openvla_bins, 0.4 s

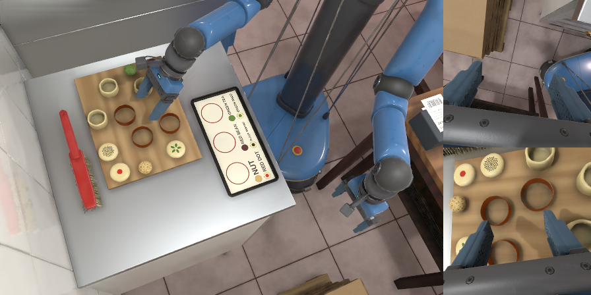R -200 -116 1109, -55 62 56, -50 -78 37, 72. L 331 164 1059, -15 48 87, -42 -82 38, 94. Base. Camera 1986, 10 -37 -92

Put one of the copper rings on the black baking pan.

88 122 123 125 83 134 195 128 128 128 128 128 128 255 128 128 128
